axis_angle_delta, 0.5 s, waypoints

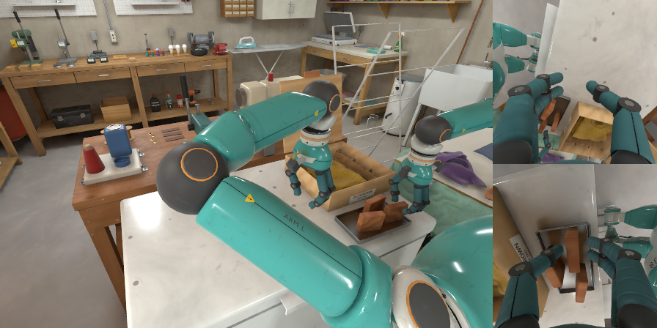R 342 -166 920, 0 0 -100, -99 15 0, 35, tips 0 -26 146, 12 25 147, -12 25 147. L 383 160 1030, 0 -1 -100, 95 30 -1, 34, tips 0 26 146, 12 -25 146, -12 -25 147. Base. Camera -3 492 1424, 77 -35 -53, -42 -91 0

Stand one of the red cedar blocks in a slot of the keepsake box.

right position: 0.0 0.0 -0.8; rotation: 0.02 0.10 0.99 0.8; gripper: 3.2; thumb: 0.0 0.2 0.0; index: 0.0 -0.3 0.0; middle: 0.0 -0.2 0.0
left position: 0.1 0.0 0.0; gripper: 3.5; thumb: 0.0 0.0 0.0; index: 0.0 0.0 0.0; middle: 0.0 0.0 0.0
base: 0.0 0.0 0.0
